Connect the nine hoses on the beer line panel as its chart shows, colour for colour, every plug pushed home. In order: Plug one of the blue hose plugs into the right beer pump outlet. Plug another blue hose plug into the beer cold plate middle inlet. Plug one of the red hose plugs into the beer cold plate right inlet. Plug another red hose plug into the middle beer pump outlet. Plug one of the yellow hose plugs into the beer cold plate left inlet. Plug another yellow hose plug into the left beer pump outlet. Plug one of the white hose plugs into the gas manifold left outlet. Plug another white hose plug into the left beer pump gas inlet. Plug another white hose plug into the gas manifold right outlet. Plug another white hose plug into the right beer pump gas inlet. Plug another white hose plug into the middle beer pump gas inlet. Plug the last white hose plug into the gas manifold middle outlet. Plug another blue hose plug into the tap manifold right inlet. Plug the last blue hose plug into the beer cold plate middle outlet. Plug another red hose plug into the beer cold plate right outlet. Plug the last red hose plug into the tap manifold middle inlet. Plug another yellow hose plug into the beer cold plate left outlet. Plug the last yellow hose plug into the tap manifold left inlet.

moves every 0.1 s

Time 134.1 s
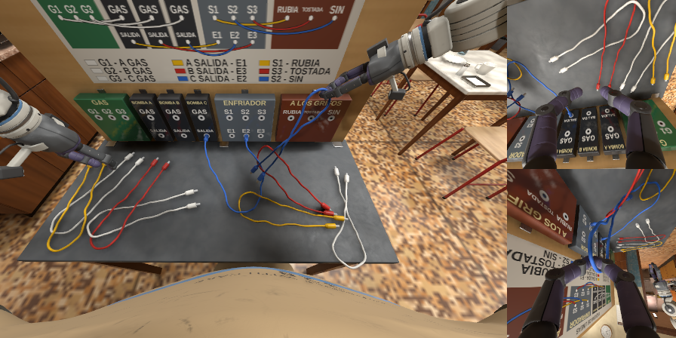C555 R545560353436569534453500412000t500496645i500505647e621520284 L409583313504598520401500517027t500522646i500478647e369508261 E500554

R491492497501501500500
R484489496501503501500
R479486495501504502500
R474482494501504502500e490489506
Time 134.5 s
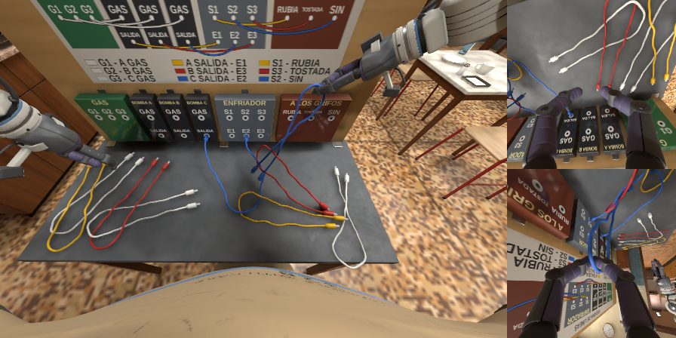C555 R539556352437568537450500413000t500496645i500505647e619519285 L409583313504598520401500517027t500522646i500478647e369508261 E500554

R471479493502504502500
R469478493502505503500
R470479493502506503500
R470478492502506503500
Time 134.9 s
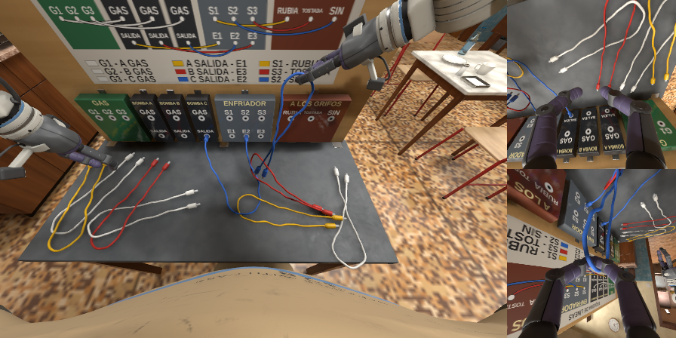C555 R526548350437565543444500417000t500496645i500505647e613514288 L409583313504598520401500517027t500522646i500478647e369508261 E500554

R471478492502506503500
R472477492502506503500
R471476491502506503500
R473477491502506502500
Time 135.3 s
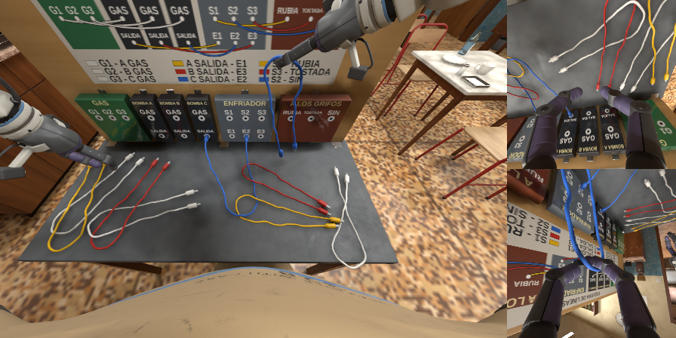C555 R513539347439561550436500423000t500496645i500505647e605507291 L409583313504598520401500517027t500522646i500478647e369508261 E500554

R475478491502506502500
R478480492502505502500
R482484493502504502500
R489489495501503501500
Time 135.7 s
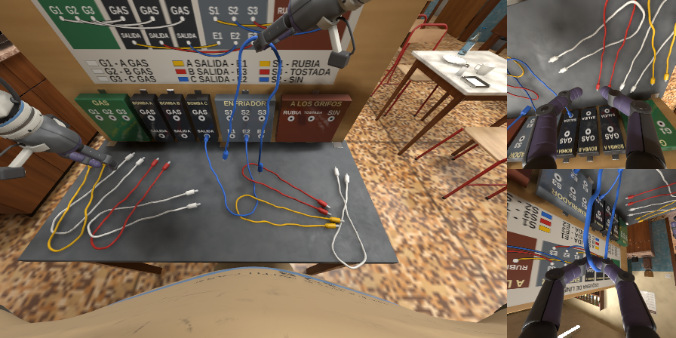C555 R503531345441559556431500428000t500496645i500505647e596501292 L409583313504598520401500517027t500522646i500478647e369508261 E500554

R493492497501502501500
R497495498
R500497498
hold
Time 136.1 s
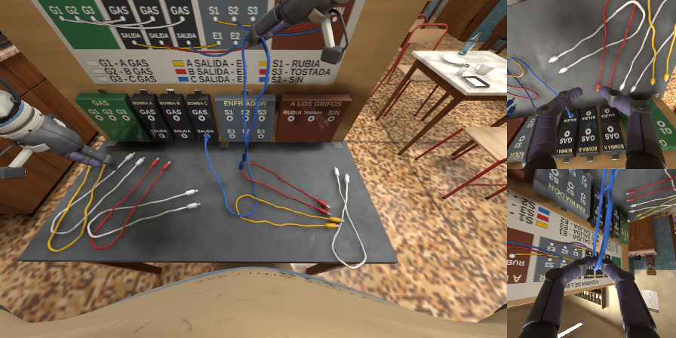C555 R501529344442558558430500429000t500496645i500505647e593499292 L409583313504598520401500517027t500522646i500478647e369508261 E500554

hold
hold
hold
R501499498500501500500
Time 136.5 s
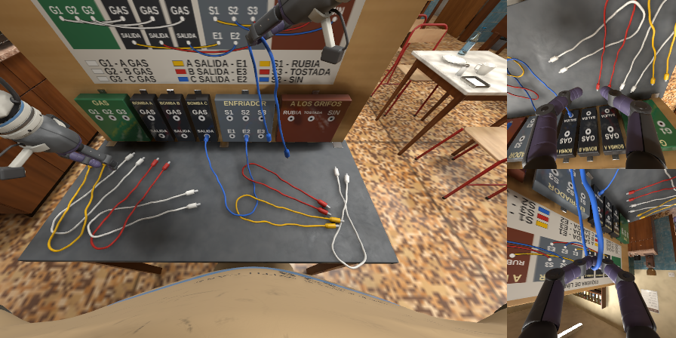C555 R501529344442558558430500429000t500496645i500505647e593499292 L409583313504598520401500517027t500522646i500478647e369508261 E500554

R502499499
Re501498498
hold
hold
